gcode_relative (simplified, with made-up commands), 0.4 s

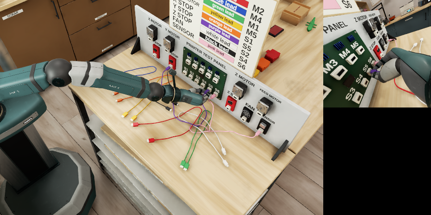R 554 725 78, -5 92 -39, 100 3 -7, 0, tips 12 37 123, 17 57 126, 7 45 63. Base. Camera 1023 33 1009, -45 42 -78, 69 73 -1

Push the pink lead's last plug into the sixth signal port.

G91 G1 X1.8 Y-7.7 Z-1.0 A0.0 B-1.8 C0.3 S8.5
M100 (thumb) -0.7 -16.0 3.5
M100 (index) -2.4 17.2 3.2
M100 (middle) 0.0 -1.1 3.0
M100 (base) 0.0 0.0 0.1
